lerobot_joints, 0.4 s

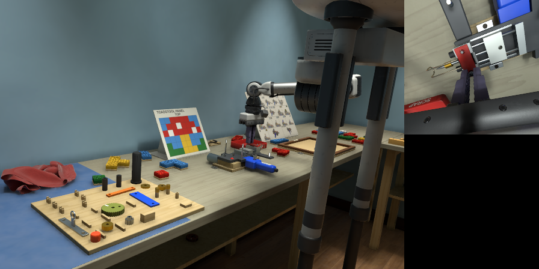R joints 85 94 -96 115 -89 83 -147, 632 -210 90, 0 0 -100, 6 100 0, 9. Torso joints 613. Base. Camera -254 925 397, 71 -68 -20, -68 -73 7
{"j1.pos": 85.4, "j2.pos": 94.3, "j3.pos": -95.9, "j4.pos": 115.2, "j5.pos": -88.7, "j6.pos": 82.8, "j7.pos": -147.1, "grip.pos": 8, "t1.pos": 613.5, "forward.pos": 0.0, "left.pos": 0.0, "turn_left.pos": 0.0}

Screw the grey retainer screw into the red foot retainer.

{"j1.pos": 85.4, "j2.pos": 94.5, "j3.pos": -95.9, "j4.pos": 115.0, "j5.pos": -88.3, "j6.pos": 82.9, "j7.pos": -96.0, "grip.pos": 0, "t1.pos": 612.3, "forward.pos": 0.0, "left.pos": 0.0, "turn_left.pos": 0.0}
